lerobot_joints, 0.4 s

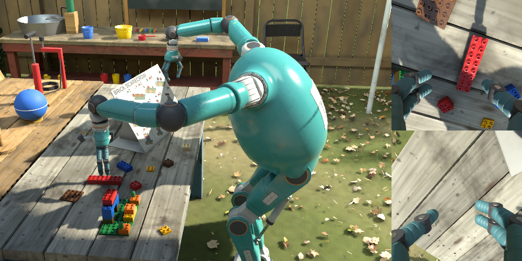R joints 114 93 -94 87 105 -80 -36, 525 -457 150, 1 0 -100, 61 79 1, 54, tips 0 -36 146, 12 35 147, -12 35 146. L joints 87 80 -62 82 -90 87 -45, 556 414 90, -2 4 -100, 35 -93 -4, 74, tips 0 46 146, 12 -45 147, -12 -45 147. Torso joints 390. Base. Camera -51 1692 887, 18 -88 -43, -98 -21 0
{"right_j1.pos": 114.0, "right_j2.pos": 92.9, "right_j3.pos": -94.4, "right_j4.pos": 86.7, "right_j5.pos": 105.1, "right_j6.pos": -79.6, "right_j7.pos": -35.9, "right_grip.pos": 43, "right_thumb_x.pos": 0.0, "right_thumb_y.pos": -36.1, "right_thumb_z.pos": 145.7, "right_index_x.pos": 11.5, "right_index_y.pos": 34.9, "right_index_z.pos": 147.0, "right_middle_x.pos": -11.5, "right_middle_y.pos": 34.6, "right_middle_z.pos": 146.2, "left_j1.pos": 87.1, "left_j2.pos": 79.5, "left_j3.pos": -61.5, "left_j4.pos": 82.3, "left_j5.pos": -90.2, "left_j6.pos": 87.3, "left_j7.pos": -45.5, "left_grip.pos": 58, "left_thumb_x.pos": 0.0, "left_thumb_y.pos": 46.1, "left_thumb_z.pos": 145.9, "left_index_x.pos": 11.5, "left_index_y.pos": -44.6, "left_index_z.pos": 147.0, "left_middle_x.pos": -11.5, "left_middle_y.pos": -44.9, "left_middle_z.pos": 146.6, "t1.pos": 389.9, "forward.pos": 0.0, "left.pos": 0.0, "turn_left.pos": 0.0}

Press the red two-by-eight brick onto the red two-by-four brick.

{"right_j1.pos": 113.8, "right_j2.pos": 92.8, "right_j3.pos": -94.5, "right_j4.pos": 86.7, "right_j5.pos": 105.1, "right_j6.pos": -79.3, "right_j7.pos": -35.9, "right_grip.pos": 42, "right_thumb_x.pos": 0.0, "right_thumb_y.pos": -36.1, "right_thumb_z.pos": 145.7, "right_index_x.pos": 11.5, "right_index_y.pos": 34.8, "right_index_z.pos": 147.0, "right_middle_x.pos": -11.5, "right_middle_y.pos": 34.9, "right_middle_z.pos": 146.2, "left_j1.pos": 86.9, "left_j2.pos": 75.4, "left_j3.pos": -64.0, "left_j4.pos": 81.0, "left_j5.pos": -91.9, "left_j6.pos": 84.0, "left_j7.pos": -55.1, "left_grip.pos": 59, "left_thumb_x.pos": 0.0, "left_thumb_y.pos": 46.4, "left_thumb_z.pos": 145.9, "left_index_x.pos": 11.5, "left_index_y.pos": -45.0, "left_index_z.pos": 147.0, "left_middle_x.pos": -11.5, "left_middle_y.pos": -45.2, "left_middle_z.pos": 146.7, "t1.pos": 391.1, "forward.pos": 0.1, "left.pos": -0.1, "turn_left.pos": 0.0}
